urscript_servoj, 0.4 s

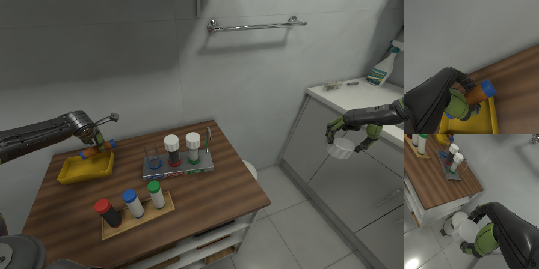R joints 87 45 -71 63 108 -80 -50, 583 -261 255, 0 -1 -100, 36 93 -1, 51, tips 15 14 124, 24 79 125, 6 80 125, -10 43 56, -22 41 51. L joints 64 85 -80 91 50 -60 76, 440 599 92, -1 0 -100, -58 -81 1, 31, tips 15 -23 124, 24 -68 125, 7 -68 125, -10 -41 57, -21 -41 52. Torso joints 393. Base. Head 19 41. Camera 102 29 609, 71 24 -66, 32 -95 0
servoj([1.5212, 0.7795, -1.2446, 1.1071, 1.8910, -1.4032, -0.8804]) # right
rq_move(120) # right
set_thumb([0.015, 0.014, 0.124]) # right
set_index([0.024, 0.079, 0.125]) # right
set_middle([0.006, 0.080, 0.125]) # right
set_ring([-0.010, 0.043, 0.056]) # right
set_little([-0.022, 0.041, 0.051]) # right
servoj([1.1210, 1.4765, -1.4048, 1.5821, 0.8796, -1.0502, 1.3197]) # left
rq_move(174) # left
set_thumb([0.015, -0.023, 0.124]) # left
set_index([0.024, -0.068, 0.125]) # left
set_middle([0.007, -0.068, 0.125]) # left
set_ring([-0.010, -0.041, 0.057]) # left
set_little([-0.021, -0.041, 0.052]) # left
set_torso([0.393])
set_base([0.000, 0.000, 0.0000])
set_head([0.3291, 0.7220])

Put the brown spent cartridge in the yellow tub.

servoj([1.5209, 0.7762, -1.2451, 1.1007, 1.8907, -1.4040, -0.8838]) # right
rq_move(159) # right
set_thumb([0.017, 0.037, 0.120]) # right
set_index([0.023, 0.069, 0.124]) # right
set_middle([0.006, 0.067, 0.123]) # right
set_ring([-0.011, 0.042, 0.056]) # right
set_little([-0.021, 0.041, 0.052]) # right
servoj([1.0349, 1.7158, -1.4493, 1.5563, 1.2373, -0.6179, 0.6854]) # left
rq_move(213) # left
set_thumb([0.018, -0.050, 0.116]) # left
set_index([0.022, -0.054, 0.122]) # left
set_middle([0.006, -0.056, 0.121]) # left
set_ring([-0.010, -0.043, 0.056]) # left
set_little([-0.021, -0.041, 0.051]) # left
set_base([0.000, 0.000, -0.0001])
set_head([0.3275, 0.7214])
